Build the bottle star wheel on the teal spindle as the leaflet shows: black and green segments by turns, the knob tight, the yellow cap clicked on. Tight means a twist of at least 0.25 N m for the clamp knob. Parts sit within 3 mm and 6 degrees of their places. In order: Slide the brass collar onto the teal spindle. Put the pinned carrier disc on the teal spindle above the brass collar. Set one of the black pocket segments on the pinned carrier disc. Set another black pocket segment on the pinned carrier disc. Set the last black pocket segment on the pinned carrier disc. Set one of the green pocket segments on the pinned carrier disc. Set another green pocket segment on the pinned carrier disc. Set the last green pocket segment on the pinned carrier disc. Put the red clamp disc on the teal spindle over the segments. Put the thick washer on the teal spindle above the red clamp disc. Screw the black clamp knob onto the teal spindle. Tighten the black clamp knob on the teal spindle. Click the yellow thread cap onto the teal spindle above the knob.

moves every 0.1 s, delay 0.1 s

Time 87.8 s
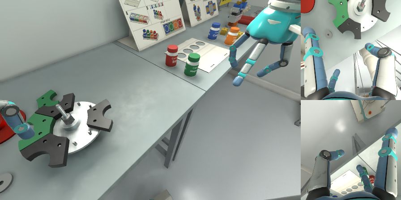C547 R561548321500600500426500568046t500471623i593500611m500529623r404500609e621461312 L450540262500600500558500581090t500551623i594500610m500448623r403500608e382474236 E471547

B503454426
B505452439
B505450460
B504449465
B504447469
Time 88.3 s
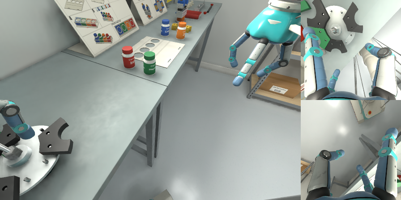C547 R561548321500600500426500568046t500471623i593500611m500529623r404500609e624461307 L450540262500600500558500581090t500551623i594500610m500448623r403500608e383474239 E471547

B503446474
R500500501 B502445478
B502444480
B501443477
B502442489
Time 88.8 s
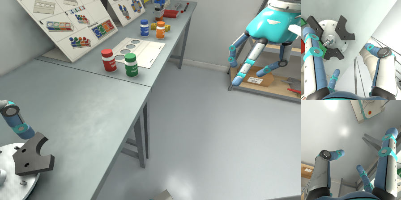C547 R561548321500600500426500568046t500471623i593500611m500529623r404500609e623461309 L451540262500600500558500581090t500551623i594500610m500448623r403500608e383474238 E471547

L500499500 B502441495
hold
hold
R500498499
hold
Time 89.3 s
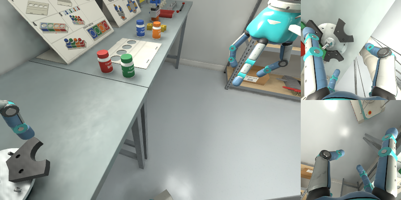C547 R561548321500600500426500568046t500471623i593500611m500529623r404500609e624461307 L451540262500600500558500581090t500551623i594500610m500448623r403500608e383474240 E471547

R501499499
hold
hold
hold
hold
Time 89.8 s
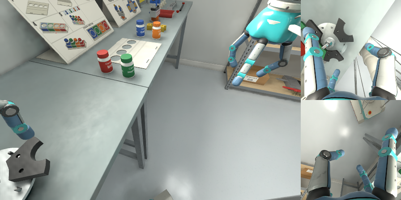C547 R561548321500600500426500568046t500471623i593500611m500529623r404500609e624461308 L451540262500600500558500581090t500551623i594500610m500448623r403500608e383474239 E471547

hold
B500500500 E502500
E515499
E540498
E571496
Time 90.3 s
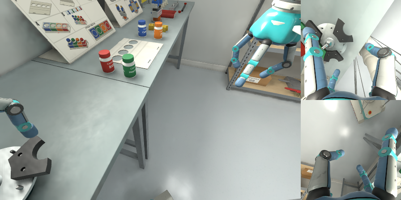C547 R564548320500600500429500570046t500471623i593500611m500529623r404500609e626461303 L452540264500600500561500579090t500551623i594500610m500448623r403500608e383474243 E473547

E603493
E628491
E646490
E653490
E651490
